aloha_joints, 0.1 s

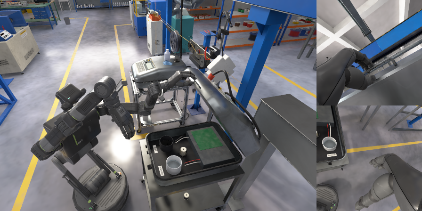R joints 144 -14 -91 10 -76 116 -153, 482 3 1128, -31 0 -95, 95 0 -31, 96, tips 15 -12 123, 21 106 124, 4 106 125, -13 107 122, -28 104 102. L joints 94 30 -28 80 -22 -62 35, 652 417 1219, 77 60 -23, -18 -15 -97, 14, tips 16 -38 124, 24 -68 126, 7 -65 127, -10 -40 66, -21 -39 59. Torso joints 229. Camera 927 -393 1710, -41 66 -62, 85 52 -1
[1.632, 0.522, -0.493, 1.392, -0.382, -1.082, 0.619, 0.14, 0.016, -0.038, 0.124, 0.024, -0.068, 0.126, 0.007, -0.065, 0.127, -0.010, -0.040, 0.066, -0.021, -0.039, 0.059, 2.509, -0.250, -1.585, 0.177, -1.333, 2.021, -2.662, 1.00, 0.015, -0.012, 0.123, 0.021, 0.106, 0.124, 0.004, 0.106, 0.125, -0.013, 0.107, 0.122, -0.028, 0.104, 0.102, 0.229]

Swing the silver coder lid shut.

[1.523, 0.535, -0.488, 1.613, -0.404, -1.227, 0.611, 0.00, 0.015, -0.041, 0.124, 0.023, -0.063, 0.125, 0.007, -0.060, 0.125, -0.010, -0.041, 0.065, -0.021, -0.039, 0.059, 2.510, -0.244, -1.584, 0.188, -1.332, 2.020, -2.656, 1.00, 0.015, -0.012, 0.123, 0.021, 0.106, 0.124, 0.004, 0.106, 0.125, -0.013, 0.107, 0.122, -0.028, 0.104, 0.102, 0.229]
